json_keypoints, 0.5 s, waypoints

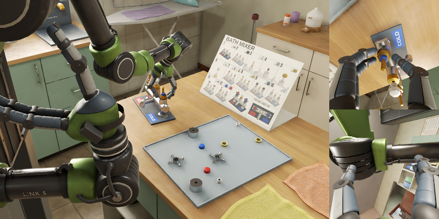R 76 -219 1464, -72 3 69, -69 2 -72, 126, tips 0 -75 146, 12 74 147, -12 74 147. L 351 565 973, 3 0 -100, -99 15 -3, 34, tips 0 26 145, 12 -25 146, -12 -25 146. Base. Camera 220 -660 1666, 10 84 -53, 99 -11 0
{"right": {"points": [162.6, -222.1, 1380.5, 127.0, -220.3, 1516.4, 25.6, -217.0, 1411.2], "thumb": [0.0, -74.9, 145.6], "index": [11.5, 73.7, 146.7], "middle": [-11.5, 73.7, 146.7]}, "left": {"points": [348.0, 564.9, 1092.7, 324.5, 568.6, 972.1, 377.5, 560.7, 973.4], "thumb": [0.0, 25.9, 145.3], "index": [11.5, -25.1, 146.2], "middle": [-11.5, -24.6, 146.3]}, "base": [0.0, 0.0, 0.000]}

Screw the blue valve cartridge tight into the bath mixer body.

{"right": {"points": [162.4, -222.4, 1380.4, 126.8, -220.7, 1516.3, 25.4, -217.3, 1411.2], "index": [11.5, 73.6, 146.8], "middle": [-11.5, 73.6, 146.8]}, "left": {"points": [347.0, 565.0, 1092.3, 331.1, 567.2, 971.8, 368.9, 560.9, 972.8], "thumb": [0.0, 15.9, 145.3], "index": [11.5, -15.0, 146.2], "middle": [-11.5, -14.6, 146.3]}, "base": [0.0, -0.1, 0.000]}
